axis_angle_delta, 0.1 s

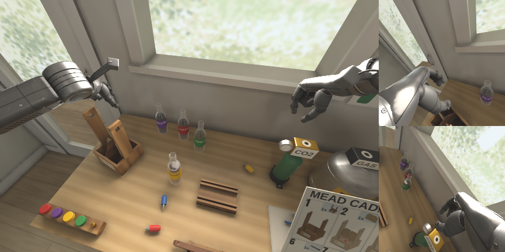R 373 -340 362, 0 0 -100, 99 17 0, 11, tips 15 29 124, 15 65 126, 6 44 74, -10 40 66, -22 39 60. L 562 226 309, 30 -20 -93, -87 -47 -18, 46, tips 15 -17 125, 23 -77 125, 6 -77 125, -10 -40 66, -21 -39 60. Base. Head -5 46. Camera 72 -8 655, 69 -6 -72, -9 -100 0

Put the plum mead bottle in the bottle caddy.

right position: 0.0 0.0 0.0; gripper: 1.0; thumb: 0.0 0.1 0.0; index: 0.0 0.0 0.0; middle: 0.0 0.0 0.0; ring: 0.0 0.0 0.0; little: 0.0 0.0 0.0
left position: 1.5 -1.8 1.2; rotation: 0.45 0.01 -0.89 10.1; gripper: 4.6; thumb: 0.0 0.0 0.0; middle: 0.0 0.1 0.0; ring: 0.0 0.0 0.0; little: 0.0 0.0 0.0
